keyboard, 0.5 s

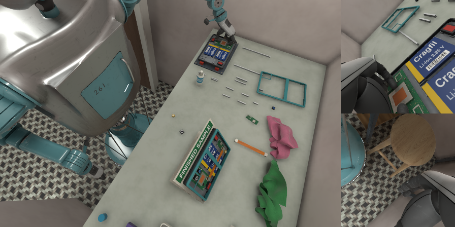R -405 831 100, -62 78 7, 72 61 -34, 96, tips 15 -12 123, 21 106 124, 4 106 125. L 294 678 780, -1 100 1, -87 -1 49, 20, tips 17 -22 106, 17 -70 107, 6 -45 63. Base. Camera 1544, -2 90 44, 100 2 0

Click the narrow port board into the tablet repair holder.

L> z3 thumb -1 2 0 index -1 -4 0 middle 0 3 7
